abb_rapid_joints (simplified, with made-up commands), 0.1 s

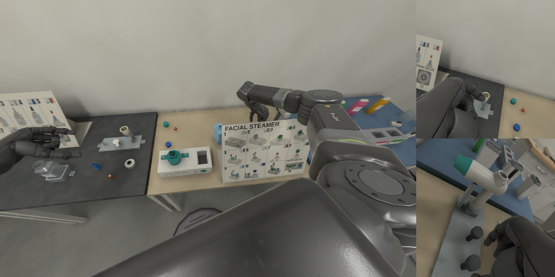R joints 68 49 -89 62 60 -97 140, 456 -506 97, 0 0 -100, -55 -84 0, 30, tips 15 16 125, 15 79 126, 6 43 74, -10 40 66, -21 39 60. L joints 9 84 -4 134 70 -43 82, 405 237 369, 18 -69 -70, -97 -25 0, 54, tips 16 0 125, 15 -93 126, 6 -44 74, -10 -40 66, -22 -39 59. Torso joints 370. Base. Head -23 54. Camera 60 -28 692, 53 -23 -81, -39 -92 0
T_ROB_R: MoveAbsJ [67.7,49.4,-89.3,62.3,60.0,-96.8,140.2], v10, fine, tool0;
T_ROB_R: g_MoveTo 30.4;
T_ROB_R: Set_thumb [14.8,15.7,124.9];
T_ROB_R: Set_index [15.0,78.6,125.8];
T_ROB_R: Set_middle [6.2,43.5,74.0];
T_ROB_R: Set_ring [-10.0,40.3,66.1];
T_ROB_R: Set_little [-21.5,39.2,59.7];
T_ROB_L: MoveAbsJ [8.5,84.4,-4.3,133.5,70.3,-43.5,81.6], v10, fine, tool0;
T_ROB_L: g_MoveTo 53.8;
T_ROB_L: Set_thumb [15.5,0.3,124.6];
T_ROB_L: Set_index [15.2,-93.4,125.6];
T_ROB_L: Set_middle [6.2,-43.7,73.8];
T_ROB_L: Set_ring [-10.2,-40.1,66.0];
T_ROB_L: Set_little [-21.8,-39.3,59.1];
Set_torso [369.9];
Set_base [0.0,0.0,0.0];
Set_head [-22.9,54.3];

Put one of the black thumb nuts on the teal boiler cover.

T_ROB_R: MoveAbsJ [65.5,48.4,-89.2,60.6,59.5,-94.8,140.7], v100, fine, tool0;
T_ROB_R: g_MoveTo 21.0;
T_ROB_R: Set_thumb [14.8,22.6,124.9];
T_ROB_R: Set_index [14.9,72.6,125.8];
T_ROB_R: Set_middle [6.2,43.5,73.4];
T_ROB_R: Set_ring [-10.0,40.3,66.2];
T_ROB_R: Set_little [-21.2,39.2,59.8];
T_ROB_L: MoveAbsJ [8.6,84.4,-4.3,133.5,70.3,-43.5,81.6], v10, fine, tool0;
T_ROB_L: g_MoveTo 54.2;
T_ROB_L: Set_thumb [15.5,0.5,124.6];
T_ROB_L: Set_index [15.2,-93.2,125.6];
T_ROB_L: Set_middle [6.2,-43.7,74.0];
T_ROB_L: Set_ring [-10.2,-40.1,65.5];
T_ROB_L: Set_little [-21.6,-39.3,59.1];
Set_base [0.1,-0.2,0.0];
Set_head [-22.9,54.2];
